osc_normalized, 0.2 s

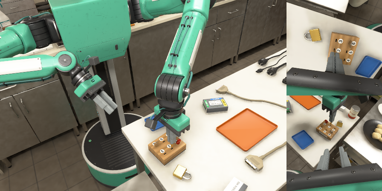R 540 -86 174, 60 43 -67, 76 -57 31, 26. L 689 59 83, 0 0 -100, -98 -21 0, 1. Camera 1091 -171 627, -74 28 -61, 41 91 -10

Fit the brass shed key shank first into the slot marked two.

[0.000, 0.000, 0.000, 0.000, 0.000, 0.000, 0.52, 0.002, 0.005, -0.012, 0.000, 0.000, 0.000, 1.00]
